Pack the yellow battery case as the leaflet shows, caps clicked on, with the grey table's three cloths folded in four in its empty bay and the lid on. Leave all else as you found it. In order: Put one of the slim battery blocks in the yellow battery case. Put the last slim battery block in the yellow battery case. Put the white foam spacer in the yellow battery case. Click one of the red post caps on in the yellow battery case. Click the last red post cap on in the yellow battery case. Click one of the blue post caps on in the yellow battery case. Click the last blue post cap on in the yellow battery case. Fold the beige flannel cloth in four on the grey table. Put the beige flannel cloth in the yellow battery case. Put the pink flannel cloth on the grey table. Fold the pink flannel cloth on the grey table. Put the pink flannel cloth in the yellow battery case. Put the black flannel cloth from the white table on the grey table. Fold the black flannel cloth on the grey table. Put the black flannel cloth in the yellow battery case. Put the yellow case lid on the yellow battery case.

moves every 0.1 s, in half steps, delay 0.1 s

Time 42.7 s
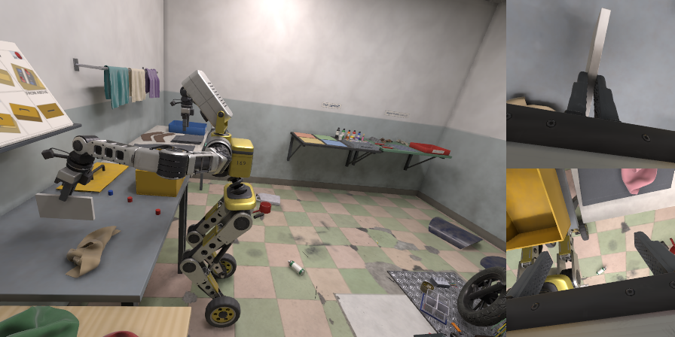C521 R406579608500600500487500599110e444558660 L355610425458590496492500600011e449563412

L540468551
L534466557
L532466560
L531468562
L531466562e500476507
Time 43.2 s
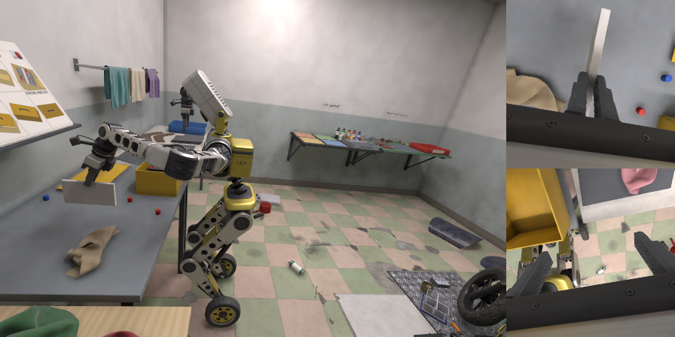C521 R406579608500600500487500599110e444558660 L366602437458591496492500600011e455561411

L531466562e499472509
L531466562
L531468562
L532468560
L531470562
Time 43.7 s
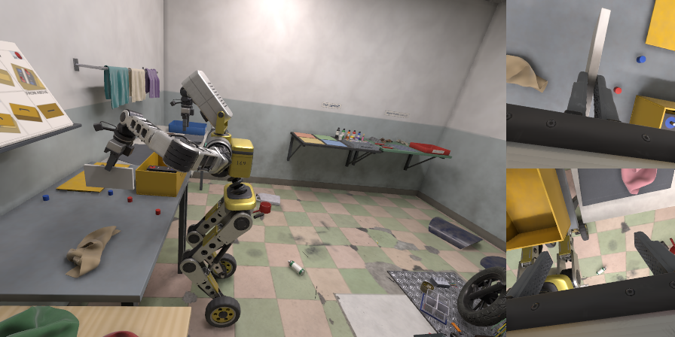C521 R406579608500600500487500599110e444558660 L375591456458591496492500600011e453555413

L530476563
L526484566
L525492570e478464526
L524498572e477462530
L524502572e473464533
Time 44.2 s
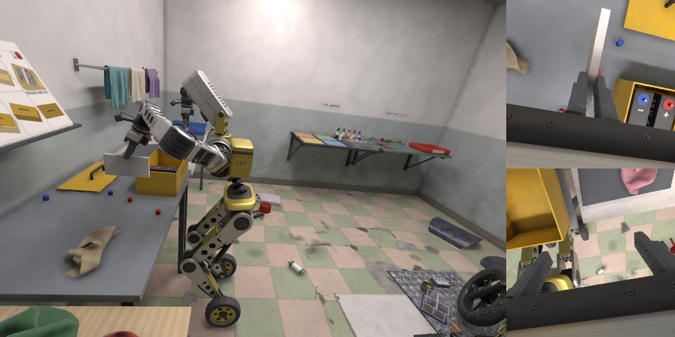C521 R406579608500600500487500599110e444558660 L384586474458591496492500600011e449546418

L523502573e471466536
L523500573e469464542
L524500572e470466545
L524500572e471464550
L523502573
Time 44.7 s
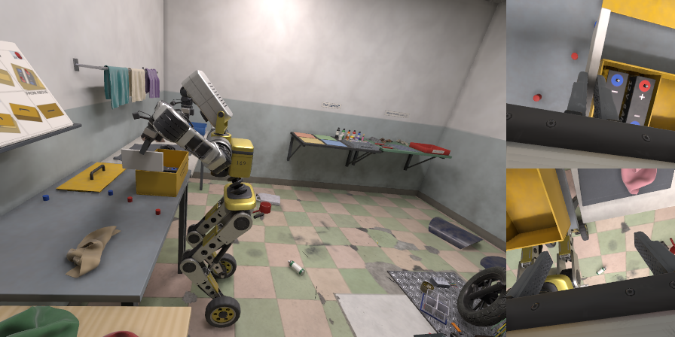C521 R406579608500600500487500599110e444558660 L390586494458591496492500600011e441536430

L523502573
L522500571
L521500565
L518502556
L515500546502498501500
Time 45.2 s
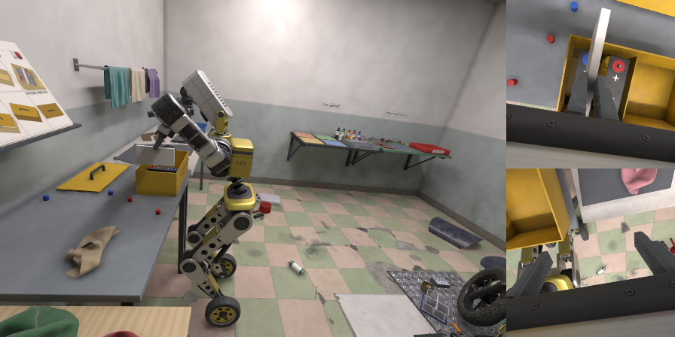C521 R406579608500600500487500599110e444558660 L397586514458591496492500600011e433527446

L510500531
L506500516500500500500
L503500507
hold
hold
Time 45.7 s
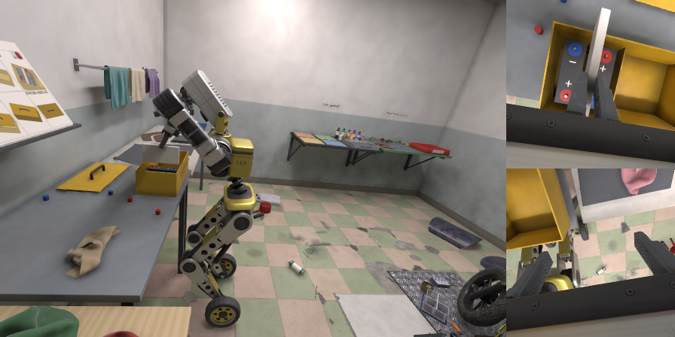C521 R406579608500600500487500599110e444558660 L399586522458591496491500600011e431524453

L498502499
L498506499
L500512500
L500516500
L500522500e498500503
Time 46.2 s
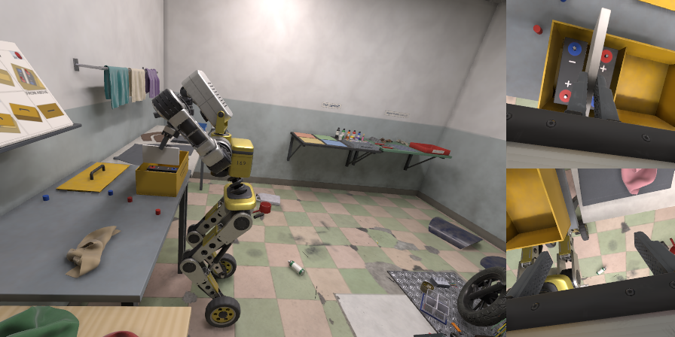C521 R406579608500600500487500599110e444558660 L399588522458591496491500600011e431525453

L500528500e497502505
L500534500e491504506
L500538500
L500540500
L500540500
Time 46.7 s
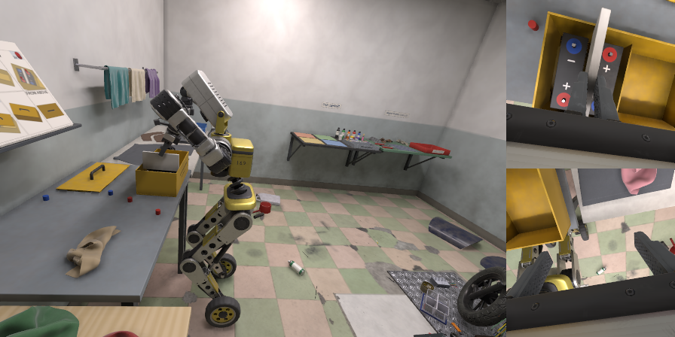C521 R406579608500600500487500599110e444558660 L399597522458591496491500600011e429526455

L500538500
L500538500
L500540500
L500538500
L502534501
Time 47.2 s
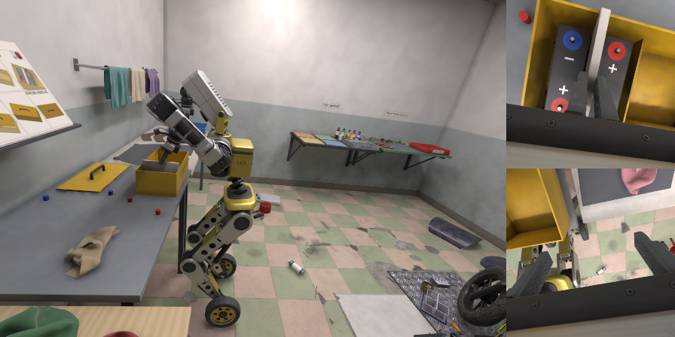C521 R406579608500600500487500599110e444558660 L399608522458591496491500600011e424529457

L502530501
L500524500
L500518500
L500512500
L500508500
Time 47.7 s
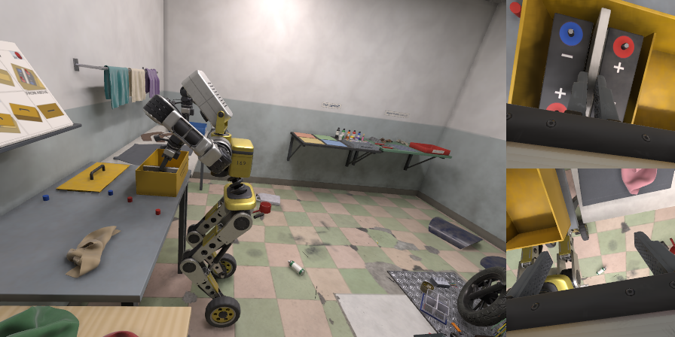C521 R406579608500600500487500599110e444558660 L399615522458591496491500600011e421531460

L500504500
hold
hold
L500502500500500500522
hold
hold
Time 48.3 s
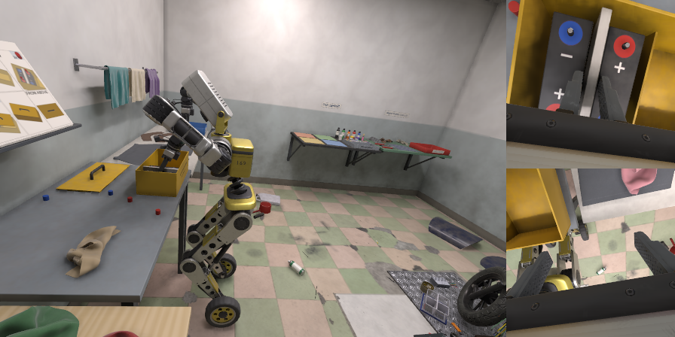C521 R406579608500600500487500599110e444558660 L399616522458591496491500600033e420532460

hold
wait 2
L500494500
L500486500e511490495
L500472500e517486492
L500460500e520486485
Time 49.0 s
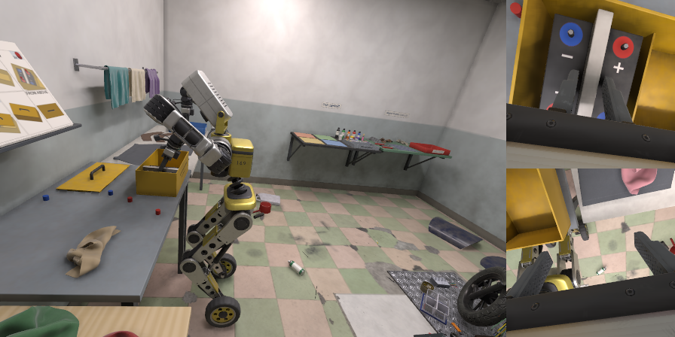C521 R406580608500600500487500599110e444558660 L399614522458591496491500600033e421531460

L496452492499500497500e521488476
L491450482502500494500
L482466462501500488500
L473486443502500482500
L468498433503500478500
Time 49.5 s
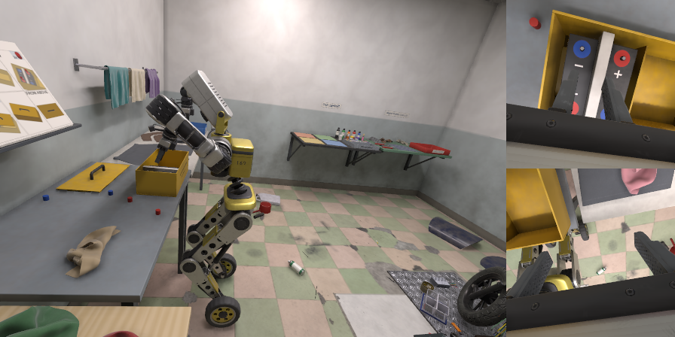C521 R406579608500600500487500599110e444558660 L396603516464593497491500600033e427530451

L466502429501500477503
L465502426500500478500
L465502426500500478500
L465502426501500477500
L466504429503500478500
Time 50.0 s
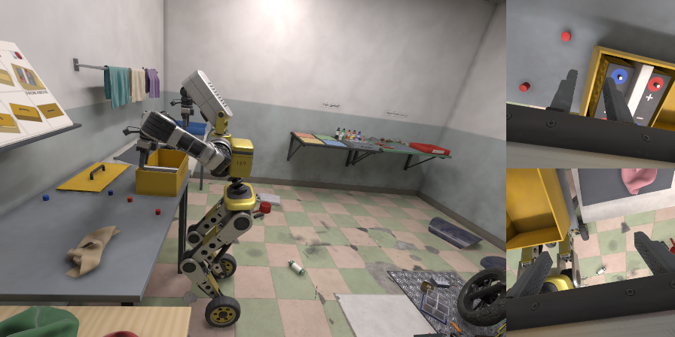C521 R406579608500600500487500599110e444558660 L387603495485599499491500600036e430541434

L470512437501500481500
L475524447501500484500e497518491
L481546468499500490500
L487568487
L493576496
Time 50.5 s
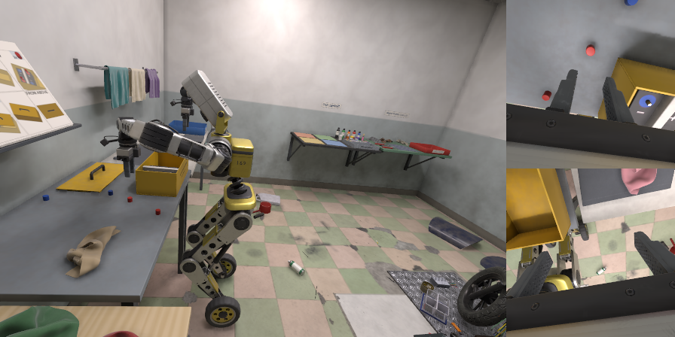C521 R406579608500600500487500599110e444558660 L380609482500600500491500600036e429548429

L497572498
L497560501
L497546501
L497530501
L500518500
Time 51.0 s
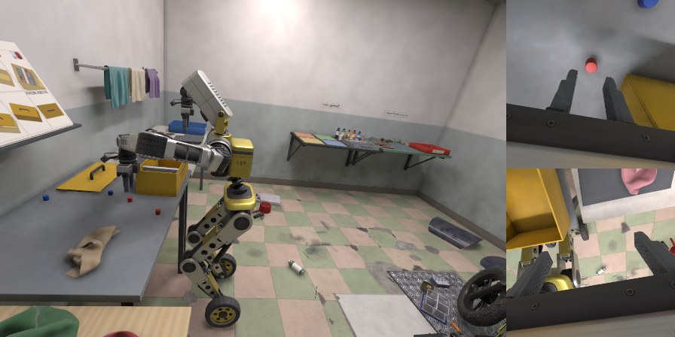C521 R406579608500600500487500599110e444558660 L379627481500600500491500600036e425556429

L500508500
L500502500
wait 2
L500504500
L500508500
L500516500
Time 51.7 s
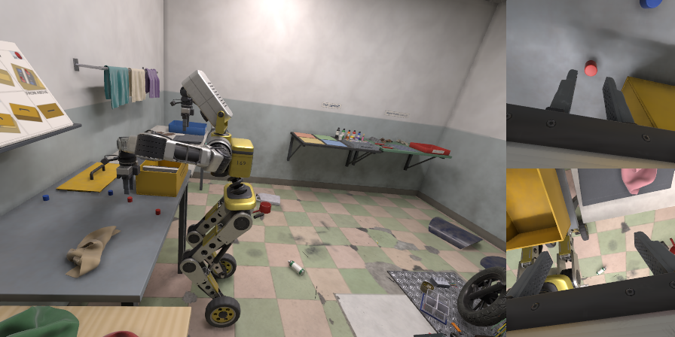C521 R406579608500600500487500599110e444558660 L379630481500600500491500600036e425557429

L500524500500500500497
L500530500
L499534502
L501532503e492508504
L500526500e495504504
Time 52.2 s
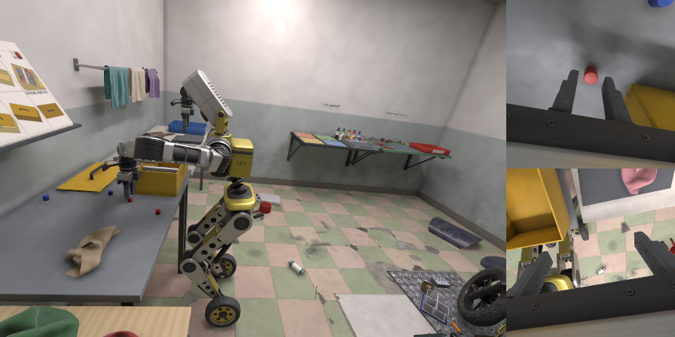C521 R406579608500600500487500599110e444558660 L379637482500600500491500600033e423560429

L500516500
L500510500
hold
hold
L500500500500500500467
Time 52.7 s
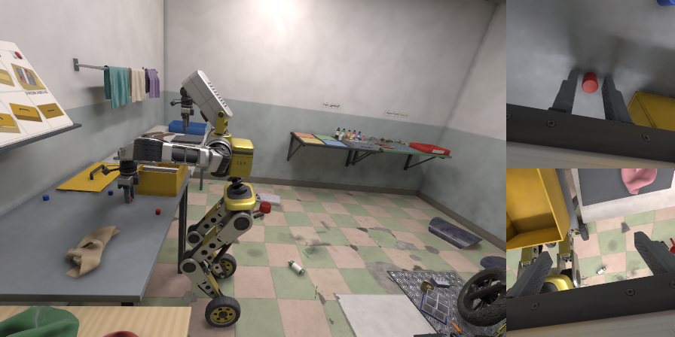C521 R406579608500600500487500599110e444558660 L379641482500600500491500600033e422561430

hold
hold
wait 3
L500494500
L500484500
L500472500
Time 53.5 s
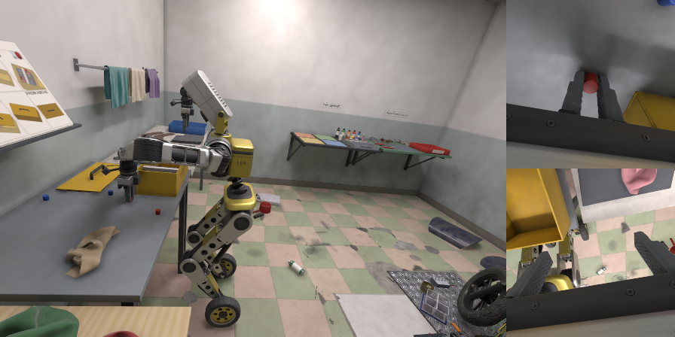C521 R406579608500600500487500599110e444558660 L379641482500600500491500600019e422561430

L500460500
L500442500
L502430501
L500422500
L498418499
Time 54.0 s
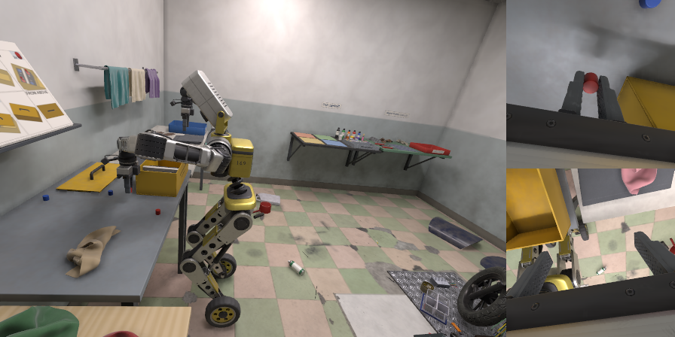C521 R406579608500600500487500599110e444558660 L379627482500600500491500600019e425556429

L500418500e516464506
L501422506e513464509
L505442525
L506464548
L509482566
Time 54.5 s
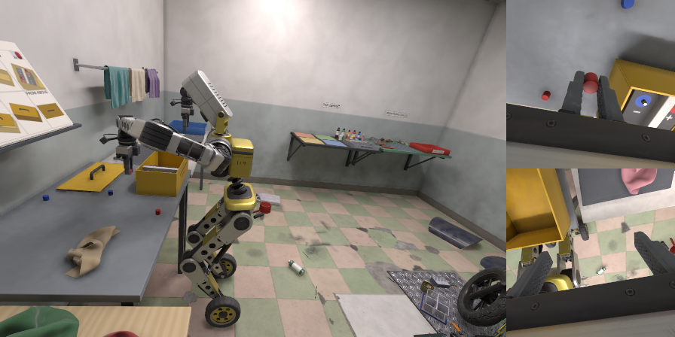C521 R406579608500600500487500599110e444558660 L379606484500600500491500600019e428547431

L510494579
L512500583
L514500584
L514498584e474482557
L512498583e476482561
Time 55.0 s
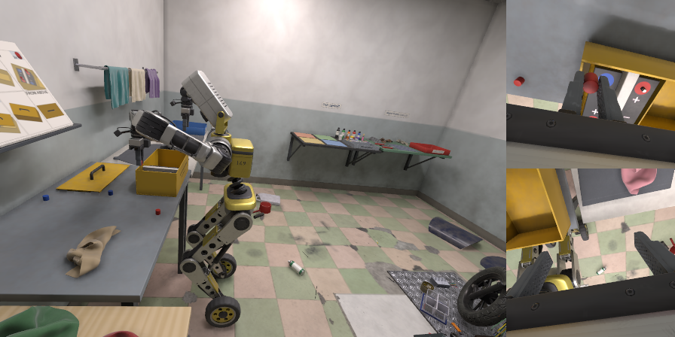C521 R406579608500600500487500599110e444558660 L382604505500600499491501600019e420543444

L511500577
L510504572
L507510558
L503514543
L501512527
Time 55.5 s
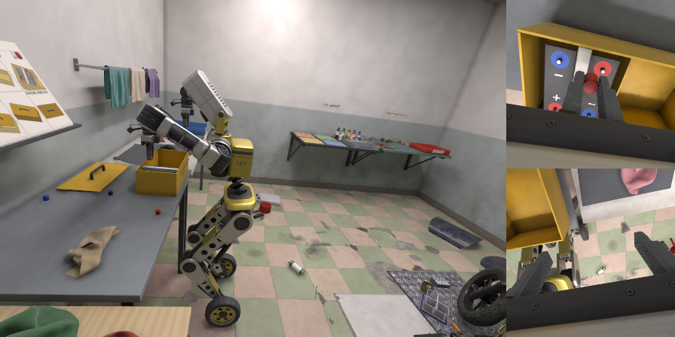C521 R406579608500600500487500599110e444558660 L385605525500600499491501600019e414540460

L499508516
L500504507
hold
hold
hold
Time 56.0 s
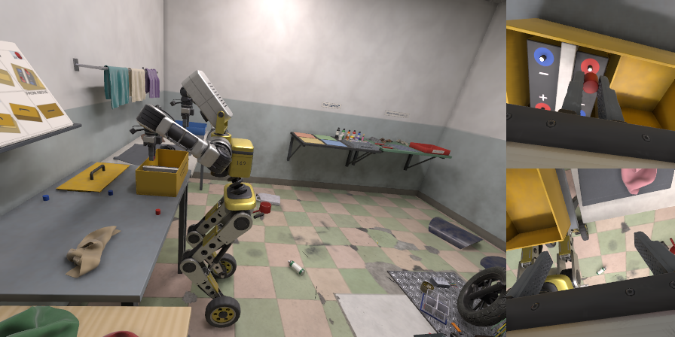C521 R406579608500600500487500599110e444558660 L385607530500600500491500600019e412541464

L500502500
L500506500
L498510499
L499512497
L499514497
L498516499
